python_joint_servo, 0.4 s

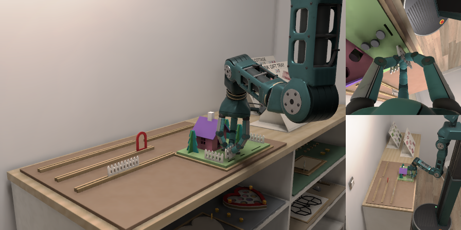R joints 32 -9 116 -14 -80 -145, 308 -149 862, -1 18 -98, -39 91 17, 0, tips 0 -7 152, 10 6 152, -6 3 151. Torso joints 766. Base. Camera -107 744 1193, 56 -80 -23, -82 -57 -1
arm.servo_j([0.561, -0.163, 2.033, -0.250, -1.404, -2.523])
arm.gripper.move(0.000)
arm.move_thumb(0.000, -0.007, 0.152)
arm.move_index(0.010, 0.006, 0.152)
arm.move_middle(-0.006, 0.003, 0.151)
torso.move(0.766)
base.move(0.000, 0.000, 0.000)

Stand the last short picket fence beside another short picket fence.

arm.servo_j([0.562, -0.160, 2.006, -0.255, -1.388, -2.521])
arm.gripper.move(0.006)
arm.move_thumb(0.000, 0.008, 0.143)
arm.move_index(-0.011, -0.006, 0.138)
arm.move_middle(0.012, -0.007, 0.138)
